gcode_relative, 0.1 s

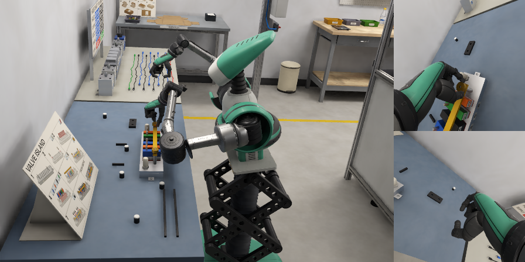R 379 -419 225, 0 2 -100, 100 0 0, 16, tips 17 25 106, 17 68 108, 7 44 74, -10 40 66, -21 39 59. L 401 -128 111, 0 0 -100, -76 65 0, 8, tips 7 -29 125, 25 -59 126, 7 -44 70, -10 -42 62, -21 -41 57. Base. Camera 421 1564 897, -11 -89 -44, -99 9 7

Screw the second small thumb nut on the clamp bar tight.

T1 G91 G1 X0.0 Y0.0 Z0.0 A0.0 B0.0 C0.0 S15.9
T2 G91 G1 X0.0 Y0.0 Z0.0 A0.0 B0.0 C0.0 S0.0
T2 M100 (thumb) -0.3 -1.4 1.1
